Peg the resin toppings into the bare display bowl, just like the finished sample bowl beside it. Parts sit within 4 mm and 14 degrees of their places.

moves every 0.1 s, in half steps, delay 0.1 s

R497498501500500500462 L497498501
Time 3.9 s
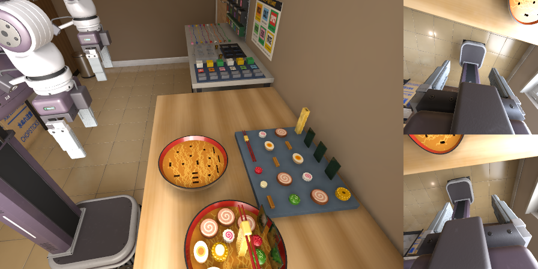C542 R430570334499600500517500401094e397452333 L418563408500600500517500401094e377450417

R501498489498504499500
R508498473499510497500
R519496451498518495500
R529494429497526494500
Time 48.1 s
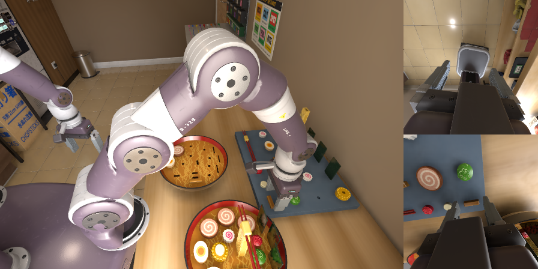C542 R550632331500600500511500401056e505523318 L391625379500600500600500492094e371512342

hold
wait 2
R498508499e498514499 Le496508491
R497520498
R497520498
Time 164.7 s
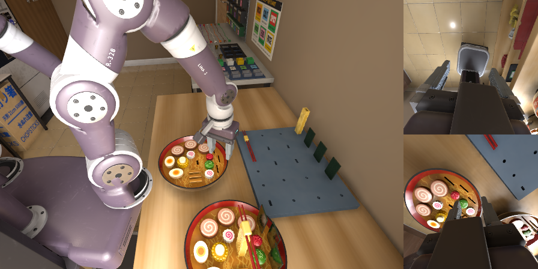C542 R513612360504600504586499449056e470502336 L390619400500600500600500491094e369508361

R601484516506532490500
R601488516506532490500
R601490516506532490500
R603492517506532490500
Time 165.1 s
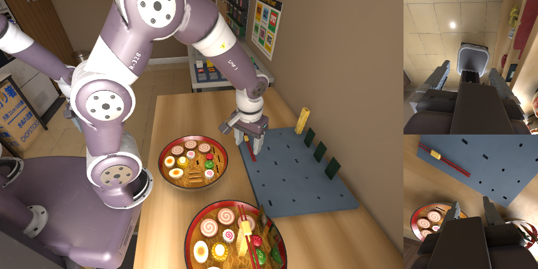C542 R536609364511599506571496430056e480505338 L390619400500600500600500491094e369508361

R602496514506532490500
R602496514506532490500
R601498516509532489500
R601498516509530489500
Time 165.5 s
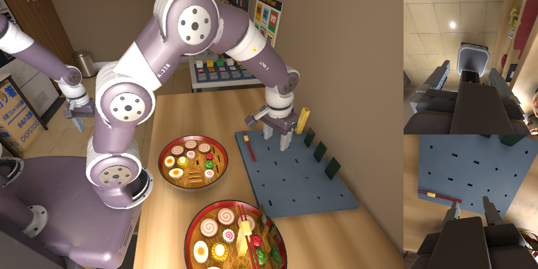C542 R561608368520598507549496413056e495514342 L390619400500600500600500491094e369508361

R603500517507532488500
R601502516506532490500
R601504516506532490500
R601506513507530488500
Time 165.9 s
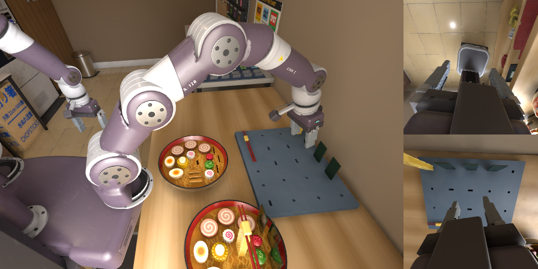C542 R584609372528596506527498404056e508527346 L390619400500600500600500491094e369508361

R587510512506526490500
R568514510505522491500
R540520506504514493500
R515524502
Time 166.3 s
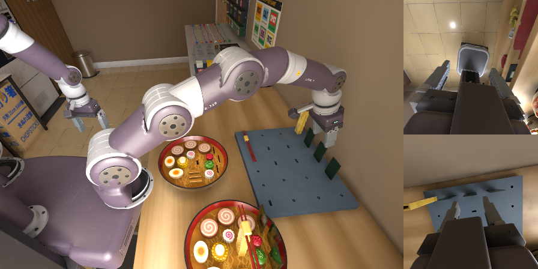C542 R599612374533594504511500401056e516539348 L390619400500600500600500491094e369508361

R501516498
R497506498
hold
hold
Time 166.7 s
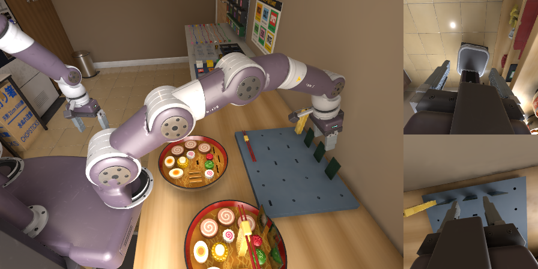C542 R600615374534594504510500401056e517542349 L390619400500600500600500491094e369508361

hold
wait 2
R500508500
R501522503
R501532503
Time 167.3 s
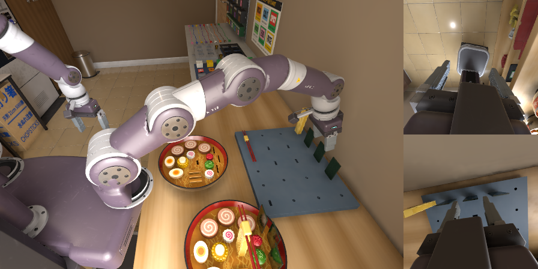C542 R600617375534594504511500401056e518543349 L390619400500600500600500491094e369508361

R500534500
R499528497
R497516496
R497506498
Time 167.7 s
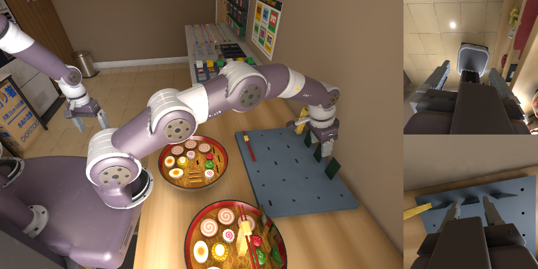C542 R600624375534594504511500401056e519547349 L390619400500600500600500491094e369508361

hold
hold
R498496499500500500460
R499496497500500500460
R499498497500500500460
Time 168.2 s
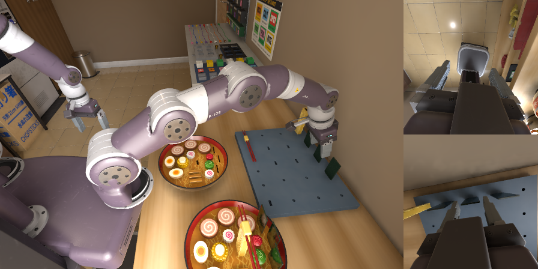C542 R600624375534594504511500401054e519547349 L390619400500600500600500491094e369508361

R498498499500500500490
R497494498500500500490
R497478498500500500490
R494458499
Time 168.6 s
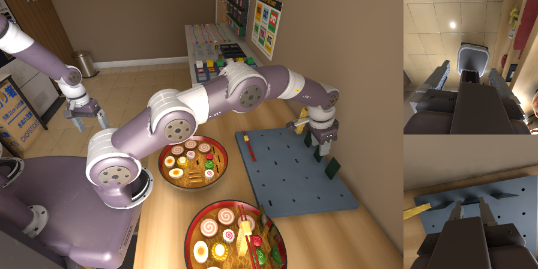C542 R600624375534594504511500401039e519547349 L390619400500600500600500491094e369508361

R479436497
R460424494
R434428491
R412442489
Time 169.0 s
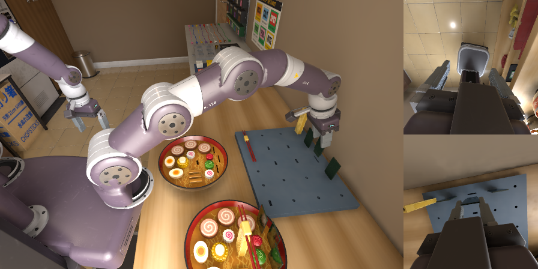C542 R596612374535594504511500401039e514537348 L390619401500600500600500491094e369508361

R400456490
R393468490
R390476488
R390482488
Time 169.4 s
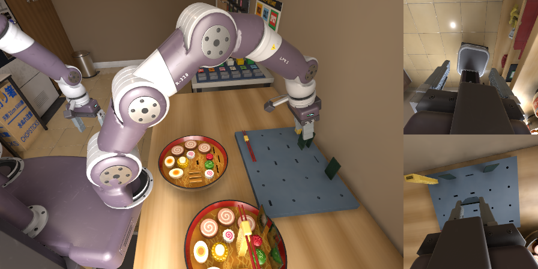C542 R573602372535594504511500401039e494514344 L390619400500600500600500491094e369508361

R390486488
R390490488
R390494488
R390498488
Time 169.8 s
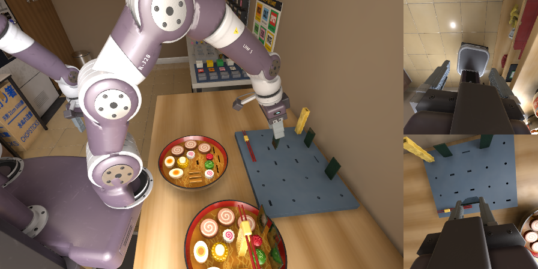C542 R552599370535594504511500401039e481506341 L390619400500600500600500491094e369508361

R390502488
R387504489499500502500
R389508490e435482473
R394514489e449482476 Le501500503
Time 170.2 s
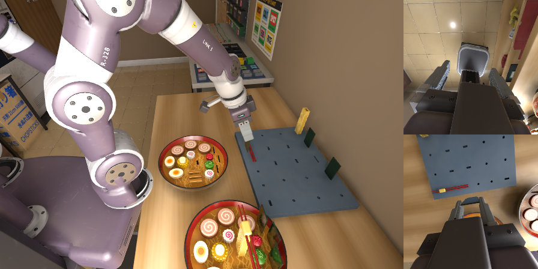C542 R525599367535593504511500401039e461500333 L390619400500600500600500491094e369508361

R411522491
R435528493
R465530497
R487530499
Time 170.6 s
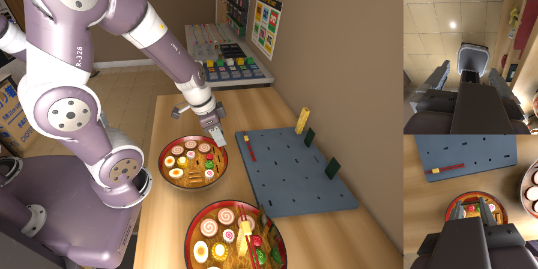C542 R510604366535594504511500401039e456499331 L390619400500600500600500491094e369508361

R497518501
hold
hold
hold
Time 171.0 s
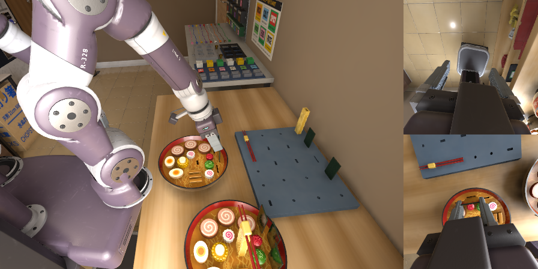C542 R508608366534594504511500401039e457500332 L390619400500600500600500491094e369508361

hold
hold
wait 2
R500500500501500498500
R501504503502500497500
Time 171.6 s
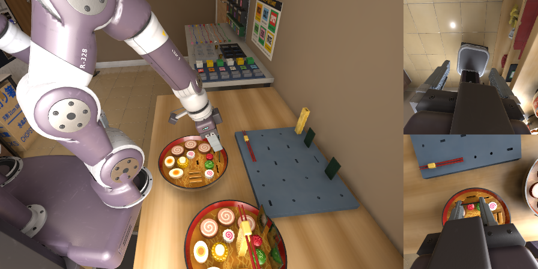C542 R508608366534594504511500401039e457500332 L390619400500600500600500491094e369508361

R500508504
R499510502501500498500e507504508
R498510499e507502508
R498508499e507502508
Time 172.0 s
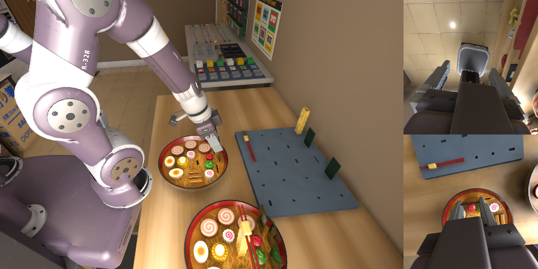C542 R508610366536593505511501401039e458501334 L390619400500600500600500491094e369508361

R498508499e507502508
R498508499e507502508
R499508497e507504508
R499510497e507504508
